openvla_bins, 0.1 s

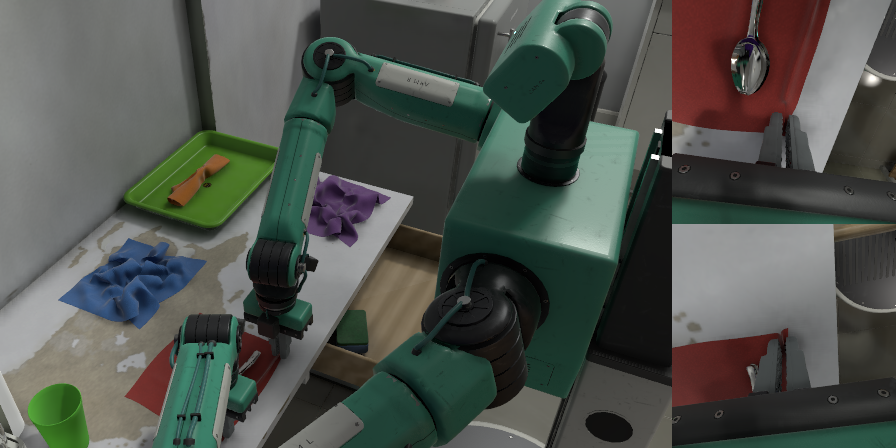R -99 225 1209, 0 78 63, 91 26 -32, 6. L -180 327 1080, -1 78 62, 91 26 -31, 5. Base. Camera 1692, 1 -78 -62

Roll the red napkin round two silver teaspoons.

128 128 128 128 128 128 7 128 128 128 129 128 128 5 128 128 128
